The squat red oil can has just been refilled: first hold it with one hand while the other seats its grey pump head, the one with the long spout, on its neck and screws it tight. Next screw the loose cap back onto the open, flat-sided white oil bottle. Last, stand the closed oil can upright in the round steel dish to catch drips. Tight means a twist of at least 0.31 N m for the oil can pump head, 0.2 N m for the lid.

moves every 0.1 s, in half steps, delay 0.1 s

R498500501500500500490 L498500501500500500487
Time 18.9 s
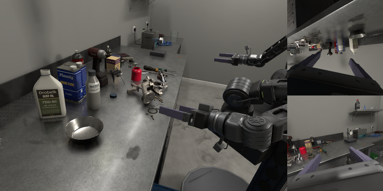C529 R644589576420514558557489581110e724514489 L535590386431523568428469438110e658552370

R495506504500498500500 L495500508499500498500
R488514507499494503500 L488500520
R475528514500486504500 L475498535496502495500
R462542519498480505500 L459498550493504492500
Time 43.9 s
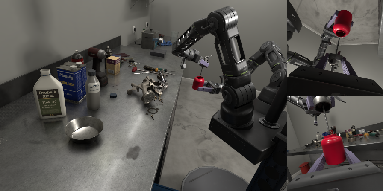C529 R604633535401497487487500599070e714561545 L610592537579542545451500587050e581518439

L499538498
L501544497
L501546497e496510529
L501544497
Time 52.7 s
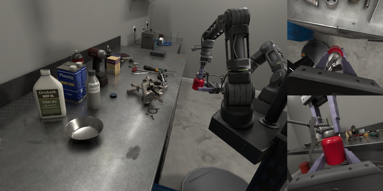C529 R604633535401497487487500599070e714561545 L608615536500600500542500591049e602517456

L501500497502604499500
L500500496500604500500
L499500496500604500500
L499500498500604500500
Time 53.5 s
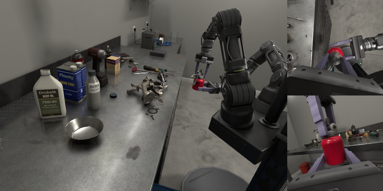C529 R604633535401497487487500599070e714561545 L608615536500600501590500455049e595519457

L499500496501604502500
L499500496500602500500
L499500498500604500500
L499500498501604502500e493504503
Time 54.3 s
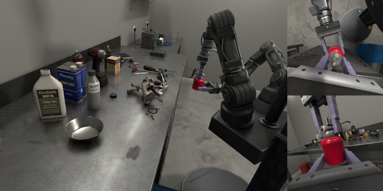C529 R604633535401497488487501599070e714561545 L608615536500600501453501412049e588521457

L499500498501604502500
L499500498501604502500
L499500498501598502500
L499500498501576502500
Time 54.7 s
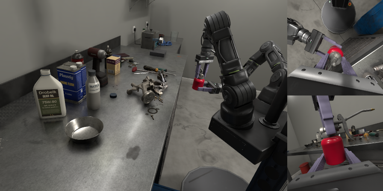C529 R604633535401497488488501599070e714562545 L608615536500600501404501471049e585523457

L499500498500552500500
L499500498500526500500
hold
hold
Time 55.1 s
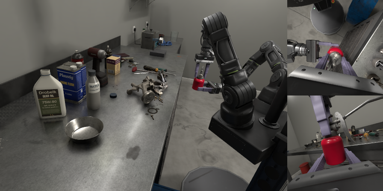C529 R604633535401497488488501599070e714561545 L608615536501600500400501503049e582524458

L501498497501500502511
hold
hold
L499500498
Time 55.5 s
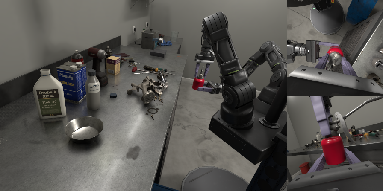C529 R604633535401496487487500599070e714562545 L608615536500600501400500503054e583524458

hold
hold
hold
hold
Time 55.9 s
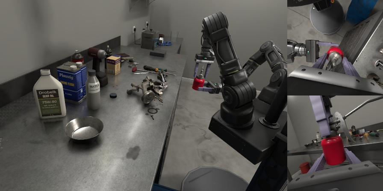C529 R604633535401497487487500599070e714561545 L608615536500600501400500503060e583524458

L499496498
L499484498
L501470497
L501450497500494500500
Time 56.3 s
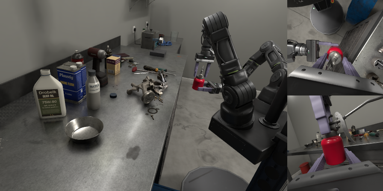C529 R604633535401497487487500599070e714561545 L608613536500600501400500503060e583524457

L500436496500484500480
L499444496500460500500
L499462498500436500500
L499480498500414500500
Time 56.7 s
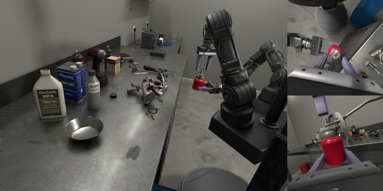C529 R604633535401497487487500599070e714561545 L608602536500600501402500481051e585521455

L501494497499400498500
L501498497500394500500
L499498498500392500500
L499498498500392500500
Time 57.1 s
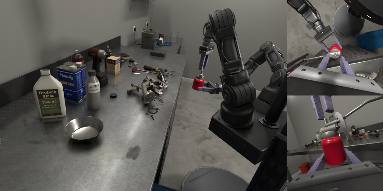C529 R604633535401497487487500599070e714562545 L608600536500600501442501418040e588520454

L499500498500394500500
L501500497500394500500
L500498496500392500500
L499498496502392499500
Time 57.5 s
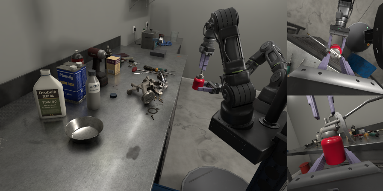C529 R604633535401497487487500599070e714561545 L608600536500600500520501402040e591518454

L499498498502394499500
L501498497499394498500
L501500497499392498500
L499500498500392500500
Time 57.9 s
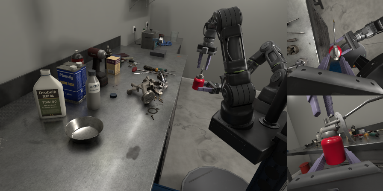C529 R604633535401497487487500599070e714561545 L608600536500600501586500448040e593517453

L499498496500392500500
L499498496500392500500
L501498497500394500500
L501498497500394500500
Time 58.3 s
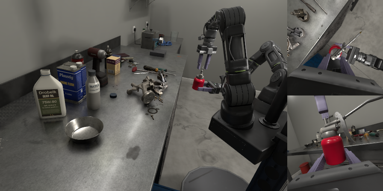C529 R604633535401497487487500599070e714561545 L608600536500600501596500528040e596516453

L499500498500392500500
L499500498501392497500
L499498498502392499500
L501496497500394500500
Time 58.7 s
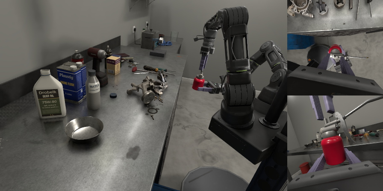C529 R604633535401497487487500599070e714561545 L608600536500600500545500589040e599516453

L501498497500394500500
L499500498502392499500
L499500496502392499500
L500498496500394500500
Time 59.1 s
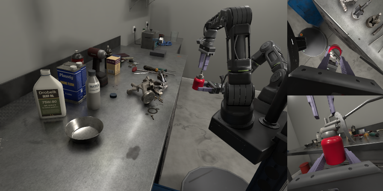C529 R604633535401497487487500599070e714561545 L608600536500600501465499594040e602515452

L501500497500398500500
L502512499500412500500
L501524497500432500500
L502538499500460500500
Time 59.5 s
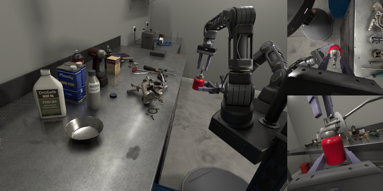C529 R604633535401497487487500599070e714561545 L608602536500600500412500548040e606515453

L504546499502482499500e514504514
L502540499
L502526499500500500460
L501512497
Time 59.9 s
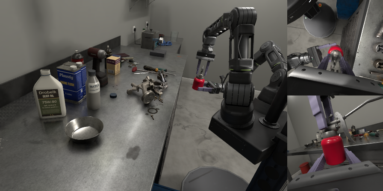C529 R604633535401497487487500599070e714561545 L609611536500600501406500535040e608515455

hold
hold
hold
hold
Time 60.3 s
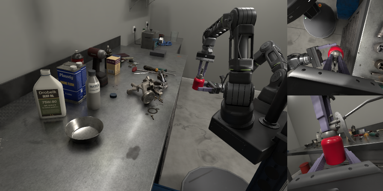C529 R604633535401497487487500599070e714561545 L609612536500600500407500536020e608516456

hold
hold
L499498498500520500500
L500498496500546500500
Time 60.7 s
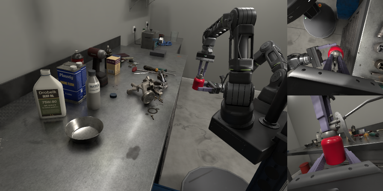C529 R604633535401497487487500599070e714561545 L609612536500600500407500538020e608516456

L500498494502570499500
L500498494502588499500
L498498494500596500500
L498498494500598500500
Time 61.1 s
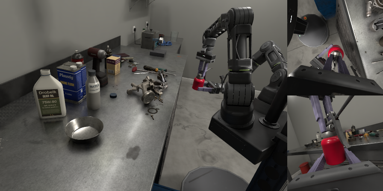C529 R604633535401497487487500599070e714561545 L609612536500600501443499582020e605516455

L498498494500598500500
L498498494501598502500
L498498494501598502500
L496500495500598500500
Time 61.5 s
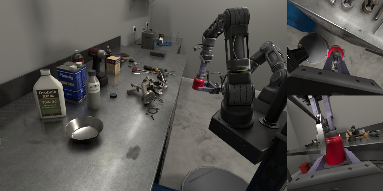C529 R604633535401496487487500599070e714562545 L609612535500600501514499599020e601516455

L497500497500598500500
L497498497500596500500
L497498497501598502500
L497498497501598502500
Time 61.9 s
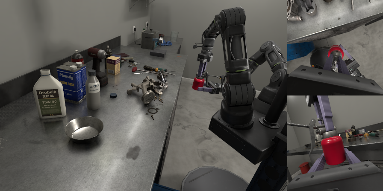C529 R604633535401497487487500599070e714561545 L608612535500600501578499563020e597517454

L496498500501598502500
L496500500501598502500
L497500499501598502500
L498498501501592502500
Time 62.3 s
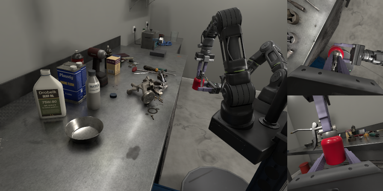C529 R604633535401497487487500599070e714561545 L607612535501600501600500493020e594518455

L498498501501570502500
L497498499501546502500
L499498498501536502500
L499498498501534502500
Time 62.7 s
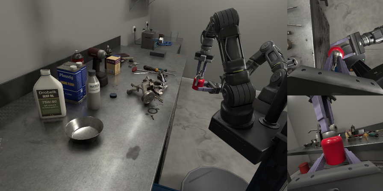C529 R604633535401497489489500599070e714562545 L607612536501600501586500449020e592519455

L499498498501534502500
L499498498500534500500
L499498498500526500500
L499498496501518502500
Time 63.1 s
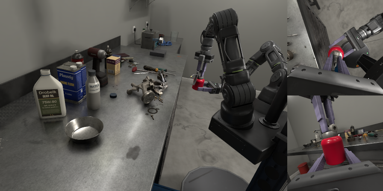C529 R604633536401497490490500600070e714562545 L607612536501600501573500432020e591519456

R499498498500498500500 L501498497500496500500
hold
hold
hold
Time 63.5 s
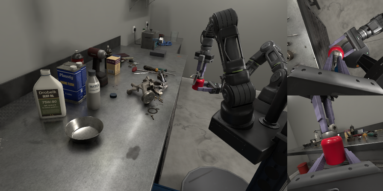C529 R604633536401497490490500599070e714561545 L607612536501600501574500433020e591519456

hold
L501498497500502500540
L501498497500502500540
L501498497499502498540
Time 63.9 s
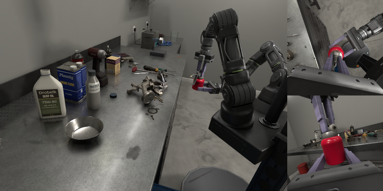C529 R604633536401497490490500600070e714561545 L607612536500600501574501433022e591519456

L499498496499500498540
L499500496500500500500
L499498498
hold
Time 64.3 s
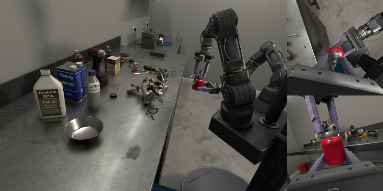C529 R604633536401498489489500599070e714561545 L607612536501600501574500432053e591519456

hold
hold
hold
hold
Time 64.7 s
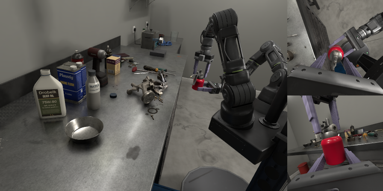C529 R604633536401498490490500599070e714561545 L607612536501600501574500432066e591520456

hold
hold
L501500497502500499500
L501500497505500496500
L502502499510498492500
